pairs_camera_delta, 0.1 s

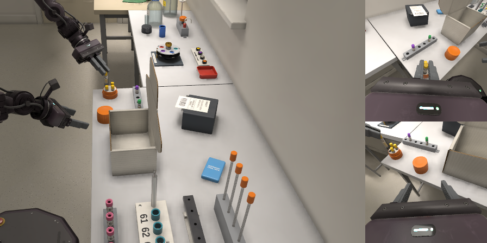R -342 -9 1151, 55 21 81, 65 50 -57, 78. L -294 -191 1329, 64 77 2, -55 47 -69, 11. Base. Camera 776, 7 -79 -60

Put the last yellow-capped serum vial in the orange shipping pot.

R: position x=+0 y=+0 z=+0 | L: position x=+0 y=+10 z=+6 rotation rx=+0.3 ry=-0.2 rz=+0.2 grip=-11 | base forward=+0 left=+0 turn_left=+0.0
